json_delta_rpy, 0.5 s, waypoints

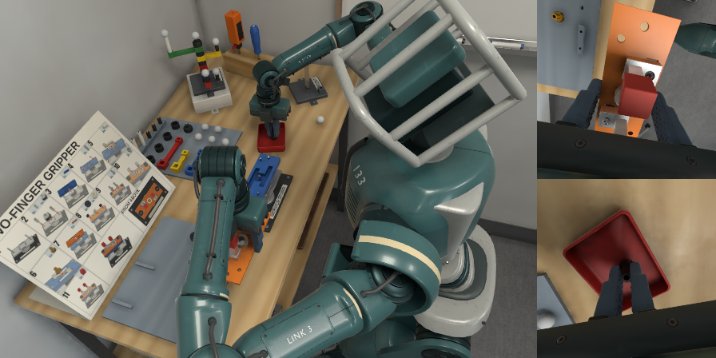R 453 -305 38, 0 0 -100, -100 0 0, 11. L 310 202 248, 0 0 -100, -100 0 0, 57. Base. Camera 37 580 931, 30 -59 -75, -93 -35 -10

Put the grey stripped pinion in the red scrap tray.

{"right": {"position": {"x": 0.0, "y": 0.1, "z": -6.6}, "rotation": {"roll": 0.1, "pitch": -0.5, "yaw": 0.0}, "grip": 0.24}, "left": {"position": {"x": -0.1, "y": -0.3, "z": 0.6}, "grip": 0.43}}
